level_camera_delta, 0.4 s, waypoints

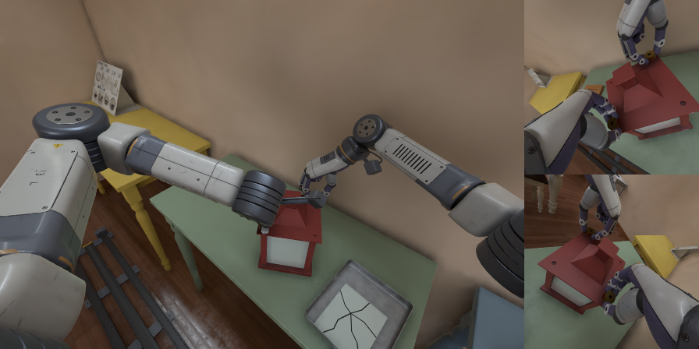R 152 444 462, 1 100 0, -99 1 13, 15, tips 14 33 123, 24 63 125, 6 62 124, -10 40 64, -21 39 57. L 5 444 358, 0 100 0, 5 0 -100, 16, tips 16 -31 123, 24 -62 124, 5 -62 124, -10 -40 64, -21 -39 57. Base. Camera 1412, 0 62 78, 100 0 0

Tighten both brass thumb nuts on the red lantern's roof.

R500499500500585500485t506533485i497481493m500485493r500500495l501500496 L499500500500585500484t503465484i497518493m500517492r500500495l500500497 B500500500
